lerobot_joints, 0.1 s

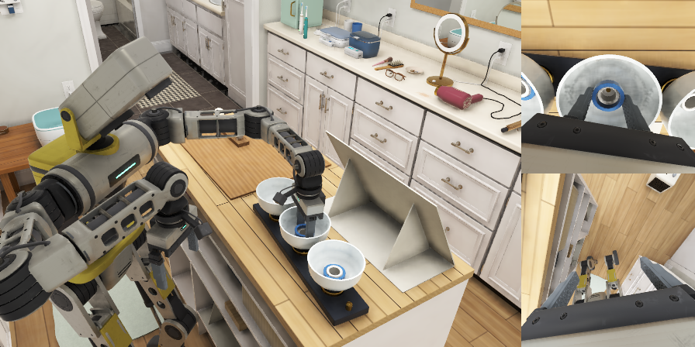R joints 111 46 -86 116 -69 100 -108, 360 -161 211, 0 0 -100, 0 -100 0, 110. L joints 90 33 -86 78 -91 94 85, 528 180 96, 0 0 -100, -64 77 0, 52. Torso joints 430. Base. Camera 789 -708 881, -34 76 -55, 92 40 0
{"right_j1.pos": 110.5, "right_j2.pos": 46.4, "right_j3.pos": -86.4, "right_j4.pos": 116.1, "right_j5.pos": -68.9, "right_j6.pos": 100.0, "right_j7.pos": -107.9, "right_grip.pos": 100, "left_j1.pos": 89.9, "left_j2.pos": 33.0, "left_j3.pos": -85.9, "left_j4.pos": 77.7, "left_j5.pos": -90.8, "left_j6.pos": 94.1, "left_j7.pos": 84.7, "left_grip.pos": 48, "t1.pos": 430.2, "forward.pos": 0.0, "left.pos": 0.0, "turn_left.pos": 0.0}

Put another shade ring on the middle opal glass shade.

{"right_j1.pos": 110.5, "right_j2.pos": 46.4, "right_j3.pos": -86.4, "right_j4.pos": 116.0, "right_j5.pos": -68.9, "right_j6.pos": 100.0, "right_j7.pos": -108.0, "right_grip.pos": 100, "left_j1.pos": 89.2, "left_j2.pos": 33.0, "left_j3.pos": -86.2, "left_j4.pos": 77.7, "left_j5.pos": -91.4, "left_j6.pos": 93.3, "left_j7.pos": 84.6, "left_grip.pos": 38, "t1.pos": 430.2, "forward.pos": 0.0, "left.pos": 0.0, "turn_left.pos": 0.0}
